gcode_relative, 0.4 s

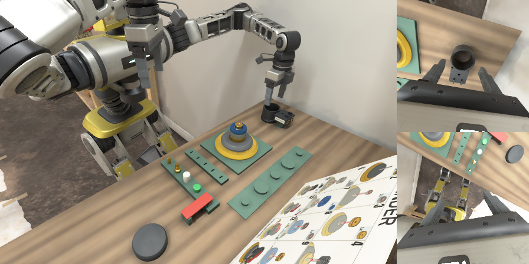R 230 -52 1072, 0 0 -100, 50 -87 0, 92. L 414 367 878, 1 0 -100, 18 98 0, 78. Base. Camera 639 -371 1289, -50 60 -63, 78 63 -1

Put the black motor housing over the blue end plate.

T2 G91 G1 X0.3 Y-0.4 Z-39.2
